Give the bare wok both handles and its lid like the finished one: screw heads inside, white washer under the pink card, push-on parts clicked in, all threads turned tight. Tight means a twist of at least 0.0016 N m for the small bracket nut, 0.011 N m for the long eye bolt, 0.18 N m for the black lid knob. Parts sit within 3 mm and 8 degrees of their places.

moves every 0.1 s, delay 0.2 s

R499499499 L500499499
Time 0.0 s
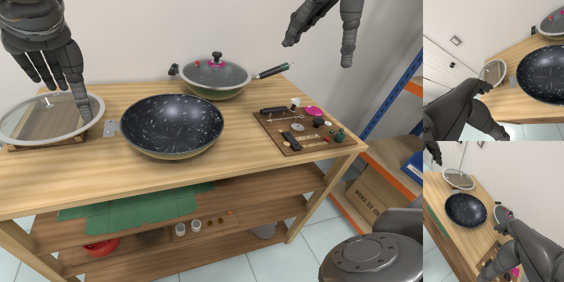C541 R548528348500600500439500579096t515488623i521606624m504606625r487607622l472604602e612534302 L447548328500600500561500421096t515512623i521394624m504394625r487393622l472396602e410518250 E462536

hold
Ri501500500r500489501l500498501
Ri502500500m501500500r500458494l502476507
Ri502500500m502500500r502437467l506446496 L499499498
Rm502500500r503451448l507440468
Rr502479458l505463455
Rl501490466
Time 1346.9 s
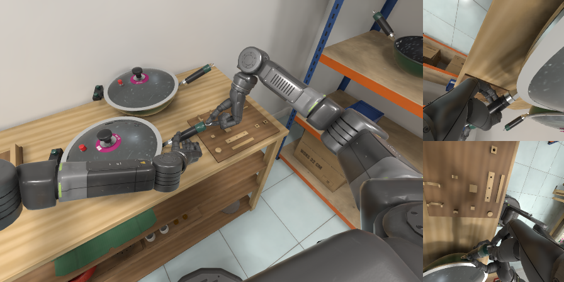C551 R499617364413545482549583472000t514543625i517552625m506544568r490542560l478540554e576583318 L475629357488502599454411497024t515473624i524434626m507434625r490457555l478458551e409572279 E478550

Rt502507498i501495499m500500499r500500499
Ri501494498l500501499
Rt502508497i501493497m500501498r500500498l500501498
Rt502509497m500501497r500501497
Rl500501498
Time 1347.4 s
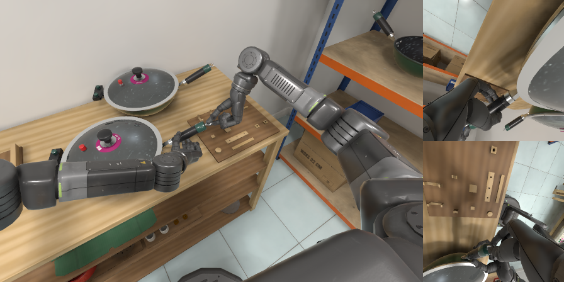C551 R499617364413545482549583472000t514543625i517552625m506544567r490542560l479540554e576583318 L475629357488502599454411497024t515473624i524434626m507434625r490457555l478458551e409572279 E478550

Rm500500498
Rm500500498r499500499
Rt502507498i501496499m500500499
R500499499t500502499i500498499m500500501r500501500
R499499498t500499500i500501500r501500500
R498499498t500499500
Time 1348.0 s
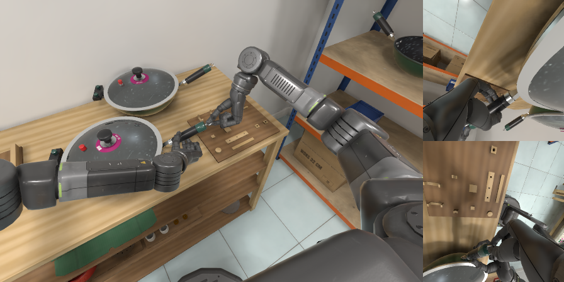C551 R499617364413545482549583472000t514543624i517551625m507545563r490543557l478542551e576583318 L475629357488502599454411497024t515473624i524434626m507434625r490457555l478458551e409572279 E478550

Rt501499500i500502500
Rt500498500i499503500
Rt501493500i499506500m500500501r500499502l500499501
Rt501486499i498512500m500500502r500499504l500498504
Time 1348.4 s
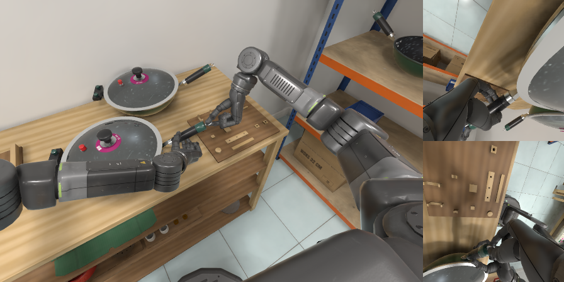C551 R499617364413545482549583472000t514541625i517552625m507545565r491543557l478542551e576584318 L475629357488502599454411496024t515473624i524434626m507434625r490457555l478458551e409572279 E478550

R499499499503498501500t501485500i499514501m500497505l500499504
R500499499519490505500t500490500m500498505
R500499499536481508500m500500503r499500502l500500502
R501499498546477510500t501499500m500500502
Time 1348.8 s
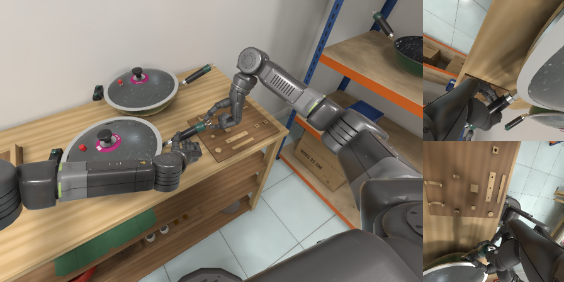C551 R499617364413545482548584477013t515527624i515566625m507543569r491542561l478540555e576584318 L475629357488502599454411496024t515473624i524434626m507434625r490457555l478458551e409572279 E478550

R500498498548476510500m500500502r500500502l500500502e538502476
R500499499547476510500m500500502r500500502
R499499499547476511500m500500502r500500502l501500502
R499499499548476511500r500500502
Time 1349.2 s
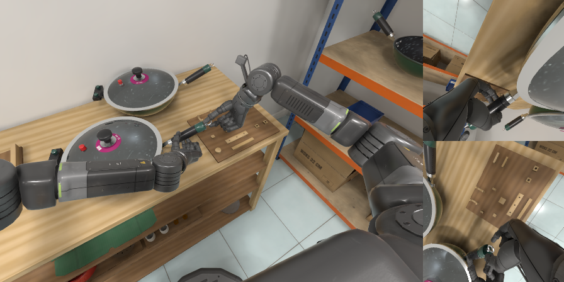C551 R499617364413545482533582547016t515525624i515569625m507543572r490542563l478540557e589585309 L475629357488502599454411496024t516473624i524434626m507434625r490457555l478458551e409572279 E478550

R500498499546477511500m500501502
R500499499537481509500r500499501l500499501e515500485
R500499500528486506500r500499501
R499499500523489505500
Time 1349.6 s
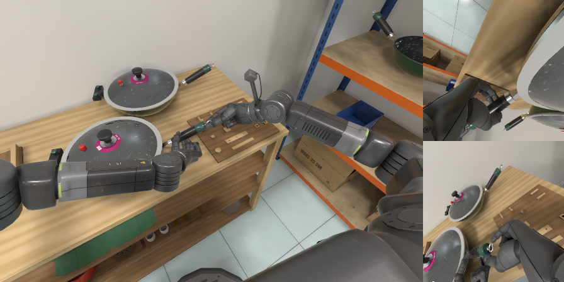C551 R499617364413545481495531595017t515525624i515569625m507543574r490541565l478540559e601587298 L475629357488502599454411496024t516473624i524434626m507434625r490457555l478458551e409572279 E478550

R499500500522489505500
R499499499522489505500l501500500e494522487
R499498499522489505500e484539480
R499499498523488505500e474550476 Lt501485496m499511496
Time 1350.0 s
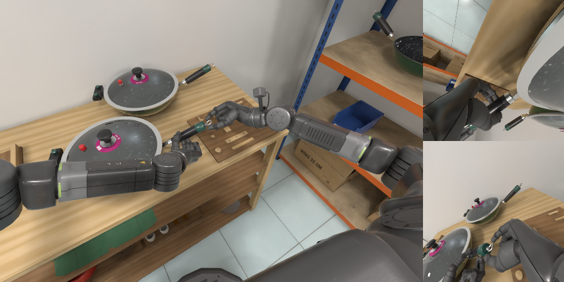C551 R499617364413545481480502598017t515525624i515569625m507544574r490541566l478539560e602588296 L475629357488502599454411497024t515473624i524434626m507434625r490457555l478458551e409572279 E478550

R500499499523488505500e466549477
R500499499527487506500e454547480
R499498499534483507500e441542488
R499500499540480508500
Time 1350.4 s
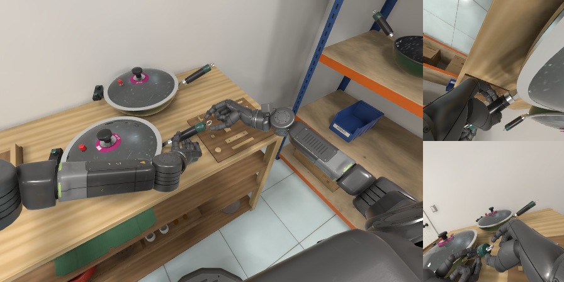C551 R499617364413545481465470589017t515525624i515569625m507544574r490541566l479539560e592606288 L475629357488502599454411497024t515473624i524434626m507434625r490457555l478458551e409572279 E478550

R499499499544478509500
R499498499543478509500
R499497498527486506500
hold
